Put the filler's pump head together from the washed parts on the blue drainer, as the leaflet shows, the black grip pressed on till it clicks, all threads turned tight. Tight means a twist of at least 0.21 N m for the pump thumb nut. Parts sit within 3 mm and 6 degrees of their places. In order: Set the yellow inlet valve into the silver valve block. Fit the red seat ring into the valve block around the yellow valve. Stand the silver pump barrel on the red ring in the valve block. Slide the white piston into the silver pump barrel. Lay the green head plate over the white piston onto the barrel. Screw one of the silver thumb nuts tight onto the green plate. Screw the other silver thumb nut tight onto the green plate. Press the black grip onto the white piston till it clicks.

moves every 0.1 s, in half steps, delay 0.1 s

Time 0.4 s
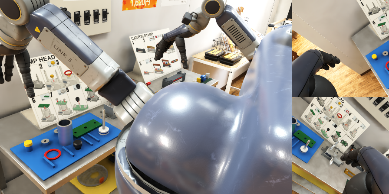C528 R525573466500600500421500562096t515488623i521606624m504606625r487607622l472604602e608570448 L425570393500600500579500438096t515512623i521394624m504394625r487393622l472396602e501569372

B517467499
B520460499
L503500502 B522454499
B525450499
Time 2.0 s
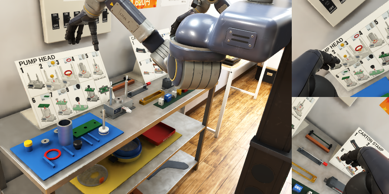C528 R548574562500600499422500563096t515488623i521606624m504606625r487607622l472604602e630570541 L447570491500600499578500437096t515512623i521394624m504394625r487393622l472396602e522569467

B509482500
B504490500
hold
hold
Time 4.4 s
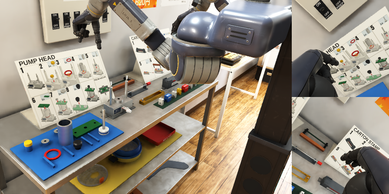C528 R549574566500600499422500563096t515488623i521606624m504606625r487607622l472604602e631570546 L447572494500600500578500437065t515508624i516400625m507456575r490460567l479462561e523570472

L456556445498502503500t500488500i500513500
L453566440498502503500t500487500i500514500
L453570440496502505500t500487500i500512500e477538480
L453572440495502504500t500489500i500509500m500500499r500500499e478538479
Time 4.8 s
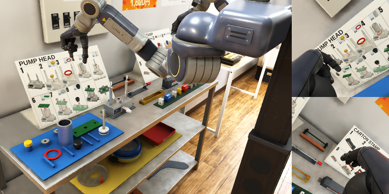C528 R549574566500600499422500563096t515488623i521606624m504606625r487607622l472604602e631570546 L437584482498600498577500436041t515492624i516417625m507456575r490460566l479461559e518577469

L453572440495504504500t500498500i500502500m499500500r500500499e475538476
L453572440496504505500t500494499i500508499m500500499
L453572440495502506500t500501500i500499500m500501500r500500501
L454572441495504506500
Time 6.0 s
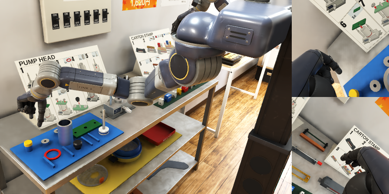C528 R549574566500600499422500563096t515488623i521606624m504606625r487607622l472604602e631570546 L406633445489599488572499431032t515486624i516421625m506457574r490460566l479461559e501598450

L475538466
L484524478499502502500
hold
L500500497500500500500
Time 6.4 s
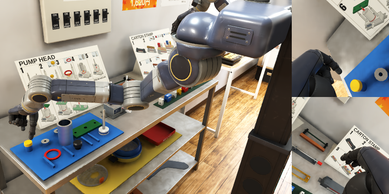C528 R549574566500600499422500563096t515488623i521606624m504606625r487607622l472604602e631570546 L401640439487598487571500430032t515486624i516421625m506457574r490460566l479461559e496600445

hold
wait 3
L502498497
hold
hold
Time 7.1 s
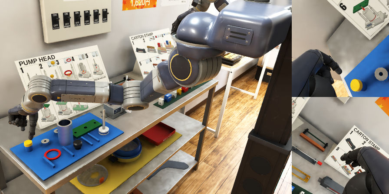C528 R549574566500600499422500563096t515488623i521606624m504606625r487607622l472604602e631570546 L401640439487598487572500430032t515486624i516421625m506457574r490460566l479461559e496600445

hold
L497518500t500495500i500505500
L496536502
L497542500t500495500
L500540500t500496500i500504500
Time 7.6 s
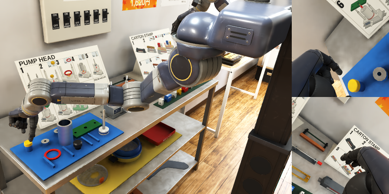C528 R549574566500600499422500563096t515488623i521606624m504606625r487607622l472604602e631570546 L400644440488598487572500430027t515483624i516424625m506457574r490460566l479461559e497601444

L501532498t500496500i500504500
L501522498t500496500i500504500
L501512498t499496500i499504500
Lt499496500i499504500
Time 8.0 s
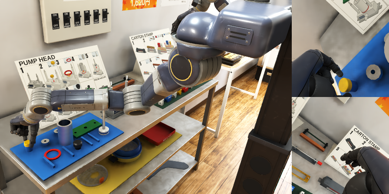C528 R549574566500600499422500563096t515488623i521606624m504606625r487607622l472604602e631570546 L400651440488598487572500430020t515478624i516429625m506457574r490460566l479461559e498603442

Lt500496500i500504500m500499500
Lt500496500i500505500
Lt500496500i500505500
Lt501500500i500501500
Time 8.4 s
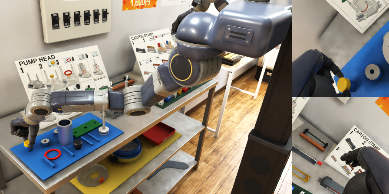C528 R549574566500600499422500563096t515488623i521606624m504606625r487607622l472604602e631570546 L400652440487598487572500430014t515474624i515433625m506456574r490460566l479461559e498603442

Lt501496499i501504499r500500499
Lt501491498i501508498m500500497r500500497l500499498
Lt500488497i501511497l501500497
Lm500500497r500500497l501500497
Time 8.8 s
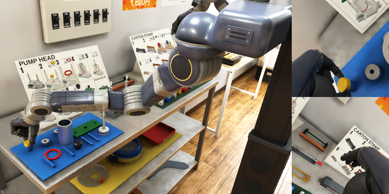C528 R549574566500600499422500563096t515488623i521606624m504606625r487607622l472604602e631570546 L400652440487598487572500430013t515473624i515434626m506456573r490460565l479461559e498603442

Lt500488497i501512497m500500497r500500497l501499497
Li502512497m500500497r500500497l501500497
Lm500500497r500500497l500500498
Lm500500497r500500497l500500498
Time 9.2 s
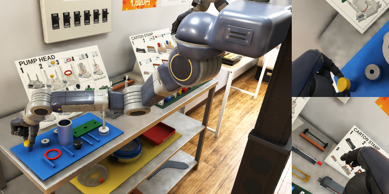C528 R549574566500600499422500563096t515488623i521606624m504606625r487607622l472604602e631570546 L400652440487598487572500430012t515472624i515435625m507456569r490460562l479460555e498603442

hold
L500496497m500500497r500499497l500499498
L500482497e496488509
L501464498m500500497
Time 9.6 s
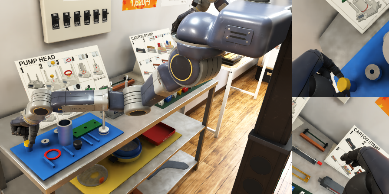C528 R549574566500600499422500563096t515488623i521606624m504606625r487607622l472604602e631570546 L400652440487598487572500430012t515473624i515435625m507456566r490460559l479460553e498603442

L508448503
L517438508m500499498r500499499l500499499
L534434521
L555438533e542496531
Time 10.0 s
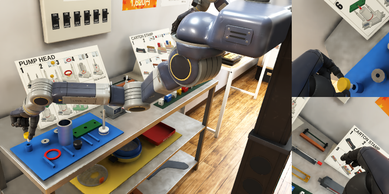C528 R549574566500600499422500563096t515488623i521606624m504606625r487607622l472604602e631570546 L402641441487598487572500430012t515473624i515435625m507456563r490459557l479459552e498601445

L569446544r499498499l500499500e556500532
L576452552e564506528
L581460555e569508521
L583466557e571508515
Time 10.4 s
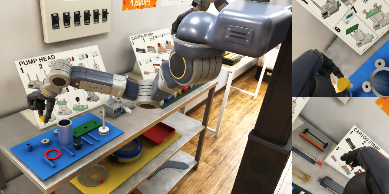C528 R549574566500600499422500563096t515488623i521606624m504606625r487607622l472604602e631570546 L416629451487598487572500430013t515472624i515435625m507455562r490457556l478458551e510601451

L581472558e572506511
L581476558e571506508
L582478561e570504503
L581480563e568504499
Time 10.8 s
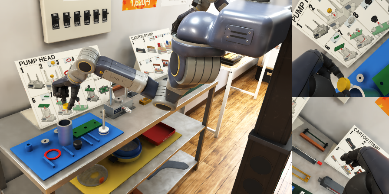C528 R549574566500600499422500563096t515488623i521606624m504606625r487607622l472604602e631570546 L434622464487598487572500430013t515472624i515435625m507455562r490457556l478458551e526603454

L579482564e565502496
L579486564e561500495
L579490569e558498493
L577492570e552496491
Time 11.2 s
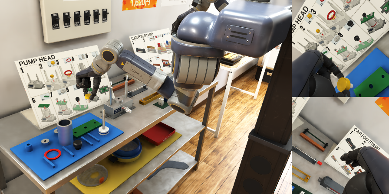C528 R549574566500600499422500563096t515488623i521606624m504606625r487607622l472604602e631570546 L452618479487598487572500430013t515472624i515435625m507455562r490457556l478458551e541604453

L573494572e545494494
L571498575e538490496
L566504579e533488500
L559512581e525488504
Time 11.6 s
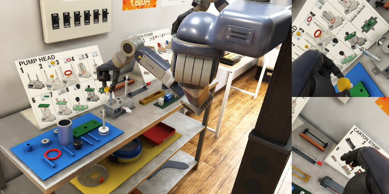C528 R549574566500600499422500563096t515488623i521606624m504606625r487607622l472604602e631570546 L468617496487598487572500430013t515472624i515435625m507455562r490457556l478458551e551603451

L547520585e511486508
L533526582e499484514
L511534573e487486518
L493538560e477488520
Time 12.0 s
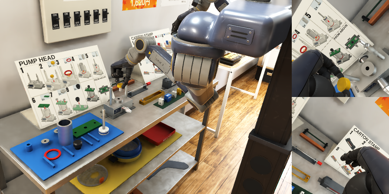C528 R549574566500600499422500563096t515488623i521606624m504606625r487607622l472604602e631570546 L479622514487598486572499430013t515472624i515435625m507455562r490457556l478458551e555600453

L480534543e474490518
L477526528
L484514511
hold
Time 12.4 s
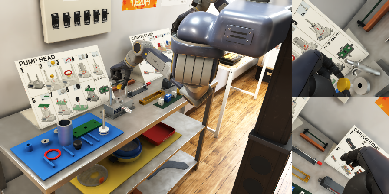C528 R549574566500600499422500563096t515488623i521606624m504606625r487607622l472604602e631570546 L475630526488598486572499430013t515472624i515435625m507455562r490457556l478458551e549597457

hold
hold
hold
hold
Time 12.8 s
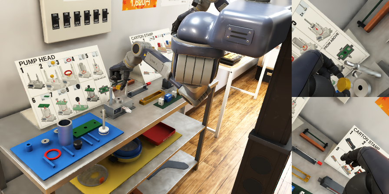C528 R549574566500600499422500563096t515488623i521606624m504606625r487607622l472604602e631570546 L475630526487598487572500430013t515472624i515435625m507455562r490457556l478458551e549597456

hold
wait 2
L501516496
L502530494
L501532496
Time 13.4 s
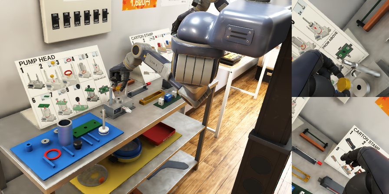C528 R549574566500600499422500563096t515488623i521606624m504606625r487607622l472604602e631570546 L475633525488598487572500430013t515472624i515435625m507455562r490457556l478458551e549598456

L501526498
L501516496
L501504496
L501504498
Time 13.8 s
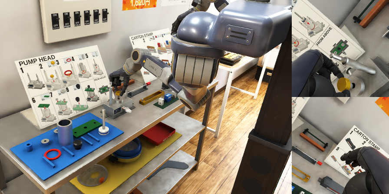C528 R549574566500600499422500563096t515488623i521606624m504606625r487607622l472604602e631570546 L475637525487598487572500430013t515472624i515435625m507455562r490457556l478458551e548600454

L501512498
L500518497
L500522497
L500520497
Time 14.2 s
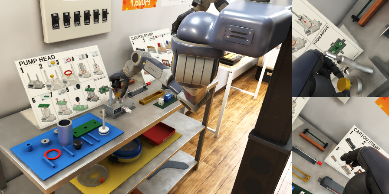C528 R549574566500600499422500563096t515488623i521606624m504606625r487607622l472604602e631570546 L475641525487598487572500430013t515472624i515435625m507455562r490457556l478458551e548602453

L500516497
hold
L501502496
hold
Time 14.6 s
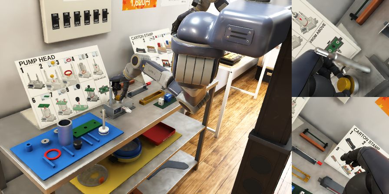C528 R549574566500600499422500563096t515488623i521606624m504606625r487607622l472604602e631570546 L475643526487598487572500430013t515472624i515435626m507455562r490457556l478458551e548602452

hold
Lt501490498i501510498
Lt501501501i500497501m500500502
Lt500516503i499480502m500502504r500501502l501501501
Lt500531501i499469500m500503507r500501503l501502503
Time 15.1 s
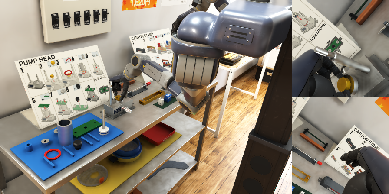C528 R549574566500600499422500563096t515488623i521606624m504606625r487607622l472604602e631570546 L475643525487598487572500430018t515476626i515430627m507455564r490457556l478458551e548603452

Lt499534498i499471499m499501509r501503507l501502506
Lt500525496i501479496r500502508l501503505
Lt500513497i501488497m500499505l500501505
Lr500499503l500500503
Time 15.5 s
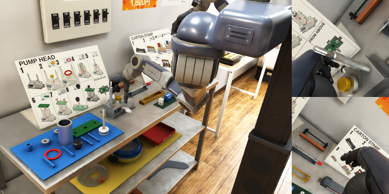C528 R549574566500600499422500563096t515488623i521606624m504606625r487607622l472604602e631570546 L475644525487598487572500430065t514508624i514400625m506457573r490460564l479461557e548603452

Lm500500501r500499501l500500502
L501498498r500500501l500500501
L501494498t500497501i500504501
L501470498t500489501i500512502
L500444497i500512501e508478519
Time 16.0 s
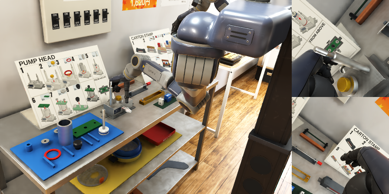C528 R549574566500600499422500563096t515488623i521606624m504606625r487607622l472604602e631570546 L475643525487598487572500430069t515510624i515397624m506457574r490460566l478461559e548602453

L499428494500498500500t500488500i500514495e509472522
L497424490t500491496i500510492e504472521
L487432478500498500500e501478516
L473446460t500495493i500501497e496488512
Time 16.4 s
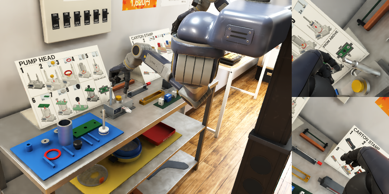C528 R549574566500600499422500563096t515488623i521606624m504606625r487607622l472604602e631570546 L475629525487598487572500431046t515497624i515414621m506457574r490460566l478461559e549597456

L457460438500496500500t501494501i501505500m500500499r500500499e491498506
L445470424501494498500t500501501i500499500m500499500r500499500e486504502
L441482416501494498500t500500498i500499500m500500501r500499500e481508498
L441494411501494498500t499501496m500500501r500500501e478510496
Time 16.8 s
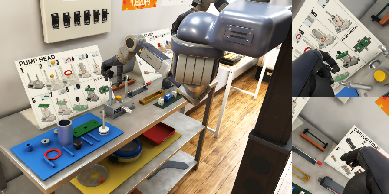C528 R549574566500600499422500563096t515488623i521606624m504606625r487607622l472604602e631570546 L466620513488598487574500433039t515491621i515418618m506456574r490460566l478461559e548597457

L440502410500492500500t500500496e474512495
L441508411500492500500e471514496
L441512411501492498500e469514494
L443516410501490498500r500500499e468514493
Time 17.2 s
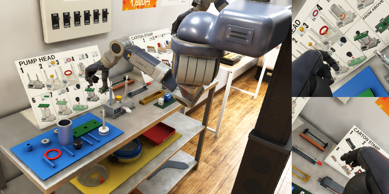C528 R549574566500600499422500563096t515488623i521606624m504606625r487607622l472604602e631570546 L453620494489599487578500437041t515492617i515415618m506456575r490460567l478461560e543600456

L445518409500490500500e466514492
L447522411500492500500e464514491
L449526412503492500500e461514488
L450532410503492500500e461514486
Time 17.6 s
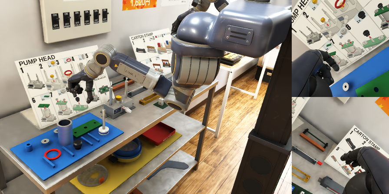C528 R549574566500600499422500563096t515488623i521606624m504606625r487607622l472604602e631570546 L440624474491599487582500442041t515492617i515415618m506456575r490460566l478461560e535603454

L453536410500492500500
L456538412500492500500
L462544414503492500500
L468548416503494500500e470516477
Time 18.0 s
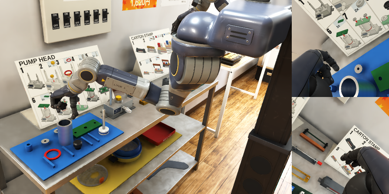C528 R549574566500600499422500563096t515488623i521606624m504606625r487607622l472604602e631570546 L429633453492599488585500448041t515492617i515415618m506456575r490460566l478461560e525607449

L476550425500496500500
L484548438500496500500
L491542451
L498534463500498500500
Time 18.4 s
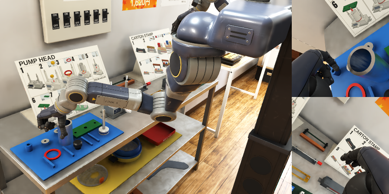C528 R549574566500600499422500563096t515488623i521606624m504606625r487607622l472604602e631570546 L424644438493599488587500451041t515492617i515415618m506456575r490460566l478461560e521611443

L500518480
hold
hold
hold
hold
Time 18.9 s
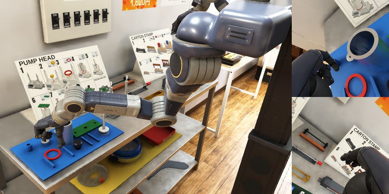C528 R549574566500600499422500563096t515488623i521606624m504606625r487607622l472604602e631570546 L424648435493599488587500451041t515492617i515415618m506456575r490460566l478461560e521612442

L501500498
L503500500
hold
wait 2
L500518497
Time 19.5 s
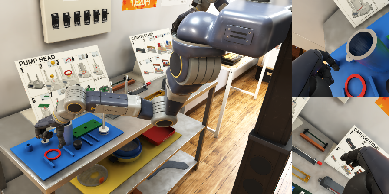C528 R549574566500600499422500563096t515488623i521606624m504606625r487607622l472604602e631570546 L424648435493599488587500451041t515492617i515415618m506456575r490460566l478461560e522612442

L498538499
L498546499e509508492
L498544499e508506493
L498536499e506506492
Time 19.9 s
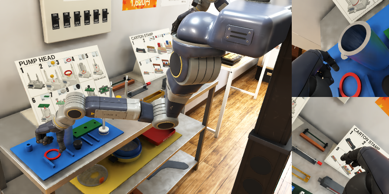C528 R549574566500600499422500563096t515488623i521606624m504606625r487607622l472604602e631570546 L424656435494599488587500452041t515492617i515415618m506456575r490460566l478461560e523614440

L500524497e505504494
L501512498e502502497
Le503502500
L501504498500500500500
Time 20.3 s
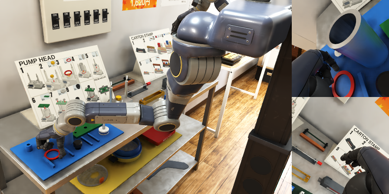C528 R549574566500600499422500563096t515488623i521606624m504606625r487607622l472604602e631570546 L423660435493599488587500452041t515492617i515415618m506456575r490460566l478461560e524615439

hold
Lt500497497i500504494
L500510497t500495492i500505492
L498512496i501504493
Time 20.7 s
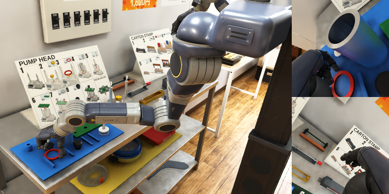C528 R549574566500600499422500563096t515488623i521606624m504606625r487607622l472604602e631570546 L423660435493599488587500452038t515490615i515418615m506456575r490460566l478461560e524615439

L501512496t501495493i501504495
L501508496t500499501i500501500
Lt500497503i500504501m500500498r500500499l501500499
Lt500497503m500500497r500500497l501500498
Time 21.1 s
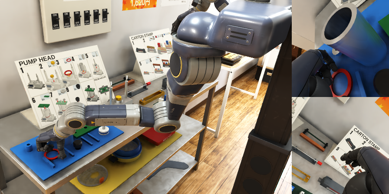C528 R549574566500600499422500563096t515488623i521606624m504606625r487607622l472604602e631570546 L423662435493599488587501452033t515486609i515420609m506456575r490460566l478461559e524615438

Lt501496499i501506498m500500497l501500497
Lm500500497r500500497
Lm500500497r500499497l500499498
hold
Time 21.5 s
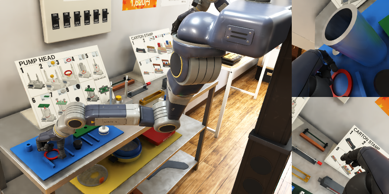C528 R549574566500600499422500563096t515488623i521606624m504606625r487607622l472604602e631570546 L423662435493599488587500452033t515486609i516421609m506456571r490460563l479461557e524615438

L502502497
L502486497
L501464498
L500438500t500495500m500500499l500500499e489484522
L504418501t500494499i501505498m500500498r500499498e486478529
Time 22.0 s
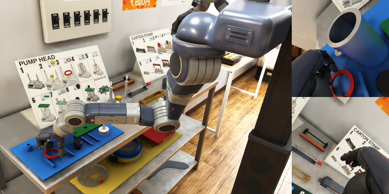C528 R549574566500600499422500563096t515488623i521606624m504606625r487607622l472604602e631570546 L423658435493599488587500451032t516486609i516421609m506456569r490459561l479460556e523615439

L516406512500502500500i501506498m500500497l500499498e492476531
L525402526500504500500t500493499i501507498r500499498e500476530
L537410540500504500500t500492499m500499498r500499498l500499498e513478530
L549420551500506500500e526480529
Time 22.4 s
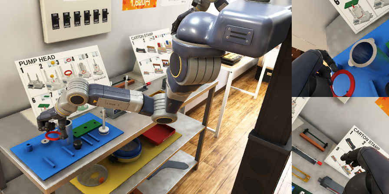C528 R549574566500600499422500563096t515488623i521606624m504606625r487607622l472604602e631570546 L426639438492599488587501450032t516486609i516421608m506456566r490458559l478459554e522610445

L556432562498506499500i501508498m500499498r499499498l500499498e536484525
L561442568498506499500e543486520
L563452572500506500500e549488514
L565462576500508500500e552488511
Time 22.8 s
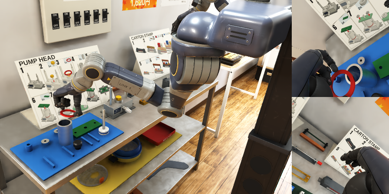C528 R549574566500600499422500563096t515488623i521606624m504606625r487607622l472604602e631570546 L438623452491599488585501447033t516486610i516422608m506455564r490457557l478458552e530607450

L566470579500508500500t500491498m500500499r500500499e552490507
L567476580500508500500e550490503
L566482582498508499500
L565488583498508499500
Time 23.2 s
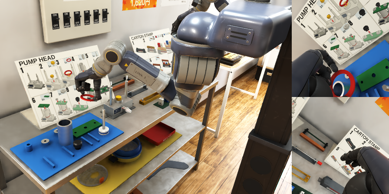C528 R549574566500600499422500563096t515488623i521606624m504606625r487607622l472604602e631570546 L453616470490599488581501442033t516486609i516422608m506455563r490457556l478458551e542605451

L564494585500508500500
L563500587500508500500e538490496
L561506588500508500500e534486501
L559512589500506500500e526488502
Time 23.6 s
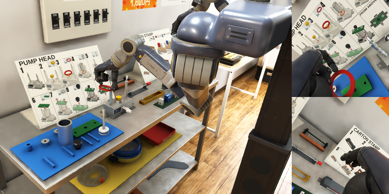C528 R549574566500600499422500563096t515488623i521606624m504606625r487607622l472604602e631570546 L467615489489599487578500437033t516486609i516422608m506455563r490457556l478458551e551603450

L551520588500506500500e516492502
L543530590502506501500e508490506
L532542584502506501500
L518550576500506500500
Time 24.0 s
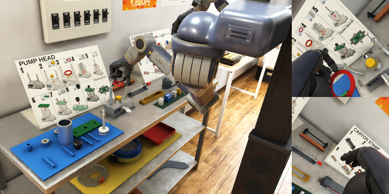C528 R549574566500600499422500563096t515488623i521606624m504606625r487607622l472604602e631570546 L478619510488599487575500434033t516486609i516422608m506455563r490457556l478458551e555601451

L497556558
L482558541502502501500
L472550524502502501500
L473538510503502500500
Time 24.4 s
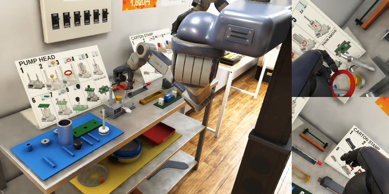C528 R549574566500600499422500563096t515488623i521606624m504606625r487607622l472604602e631570546 L479632524488598487573500431033t516486609i516422608m506455563r490457556l478458551e551600453

L482522501
hold
hold
hold
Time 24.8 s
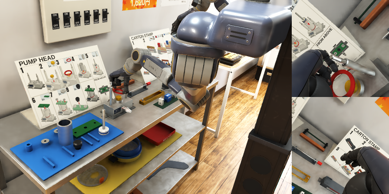C528 R549574566500600499422500563096t515488623i521606624m504606625r487607622l472604602e631570546 L475637526488599488572500431033t516486609i516422608m506455563r490457556l478458551e548601454

hold
hold
L499498494
hold
hold
